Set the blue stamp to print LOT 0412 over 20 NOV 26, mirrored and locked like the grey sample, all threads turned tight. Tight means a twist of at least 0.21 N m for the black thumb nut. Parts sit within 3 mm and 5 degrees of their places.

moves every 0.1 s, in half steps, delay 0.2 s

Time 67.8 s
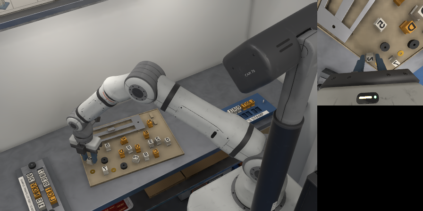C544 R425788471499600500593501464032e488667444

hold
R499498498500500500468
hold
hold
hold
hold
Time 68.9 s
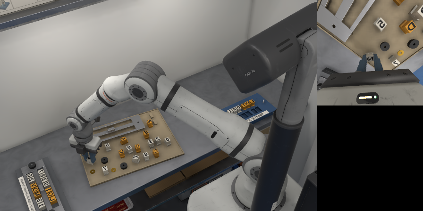C544 R424785471499600500593501464020e489665444

R555424523500508500500
R585444535500510500500
R605466543499512498500
R614482548499514498500
R615490547499516498500
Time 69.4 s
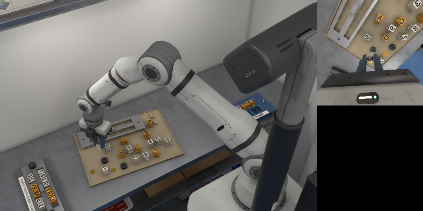C544 R442769478499600500590501457020e502648446

R615496547500516500500
R615498547502516499500
R615500547501518497500
R614500548499518498500
R614500548500518500500
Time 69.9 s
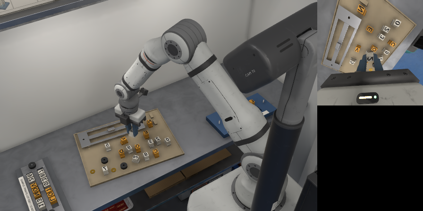C544 R473768491499600500583501444020e518638453

R615500547500518500500
R615498547501518497500
R616498549501518497500
R614498550502518499500
R615500547499518498500
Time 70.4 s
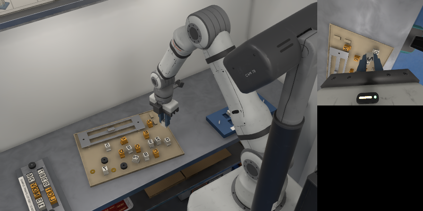C544 R505768504499600500572501430020e535633461

R615500547499518498500
R615500547500516500500
R615500547502516499500
R614504548501514497500
R614508548501514497500
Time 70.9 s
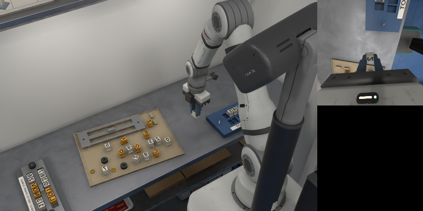C544 R536768517499600500559501419020e552632469

R608520546499512498500
R600534543500510500500
R573546532502508499500
R536552514
R508544503501502497500
